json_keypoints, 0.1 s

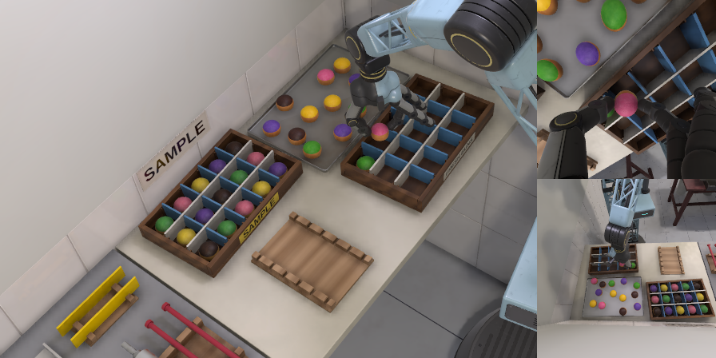R 589 -113 98, -5 -3 -100, -79 -61 6, 37, tips 0 -32 176, 30 113 167, 0 29 177, -30 116 164. Base. Camera 39 1065 1508, 39 -51 -77, -87 -48 -13
{"arm": {"points": [594.9, -109.3, 217.5, 612.0, -96.0, 96.1, 566.5, -130.8, 99.4], "thumb": [0.0, -32.0, 175.6], "index": [30.3, 112.7, 166.6], "middle": [0.0, 28.6, 177.4], "ring": [-30.3, 116.5, 164.1]}, "base": [0.0, 0.0, 0.000]}

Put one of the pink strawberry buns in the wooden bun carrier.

{"arm": {"points": [595.6, -110.0, 213.6, 606.7, -101.2, 92.6, 573.2, -126.9, 95.0], "thumb": [0.0, -29.6, 175.0], "index": [30.3, 112.4, 166.9], "middle": [0.0, 25.4, 176.6], "ring": [-30.3, 116.7, 164.1]}}
